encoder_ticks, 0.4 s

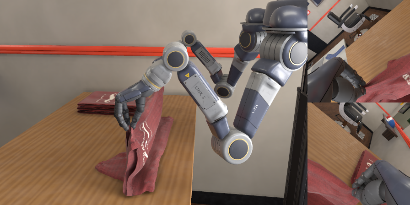R joints 57 40 -44 115 32 -96 10, 486 -305 1006, 9 0 -100, 99 -4 9, 0, tips 16 38 125, 21 51 126, 3 48 125, -13 47 122, -27 48 109. L joints 28 35 -10 109 19 -102 -9, 510 300 1006, 8 0 -100, -100 4 -8, 0, tips 15 -36 125, 22 -50 126, 4 -51 126, -13 -48 122, -28 -49 109. Torso joints 587. Base. Camera 339 1116 1309, 12 -95 -28, -99 -12 0
2695,2508,1550,3352,2411,951,2166,0,16,38,125,21,51,126,3,48,125,-13,47,122,-27,48,109,2367,2450,1938,3286,2267,885,1942,0,15,-36,125,22,-50,126,4,-51,126,-13,-48,122,-28,-49,109,587,0,0,2048

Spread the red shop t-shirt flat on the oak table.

2676,2489,1531,3285,2378,1017,2145,0,20,75,105,19,29,115,5,40,120,-13,47,122,-27,48,109,2352,2433,1928,3219,2249,962,1935,0,20,-75,105,18,-28,114,5,-40,119,-13,-48,122,-28,-49,109,587,0,0,2048
